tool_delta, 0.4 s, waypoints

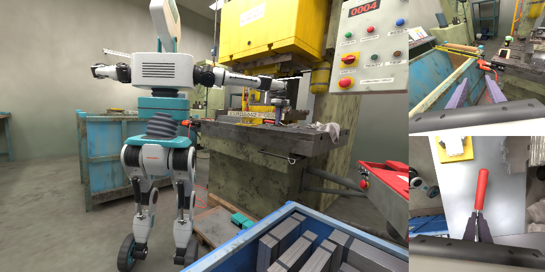R 526 75 1211, 0 100 0, 91 0 41, 8. L -398 -158 1555, 24 50 83, 96 0 -28, 50. Base. Camera 890, 1 16 99, 100 -4 0

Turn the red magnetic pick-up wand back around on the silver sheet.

R501500500499500534492 L500500500500499500500 B500500500
